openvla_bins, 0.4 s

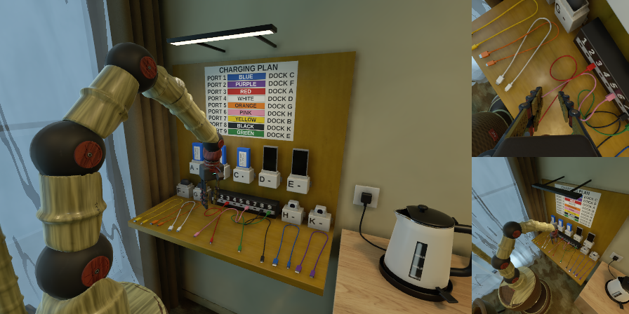R -112 193 1000, -9 91 40, 85 -15 51, 35. Base. Camera 552, 0 -97 -26

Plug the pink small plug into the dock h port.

119 136 114 129 39 105 76 128 128 128
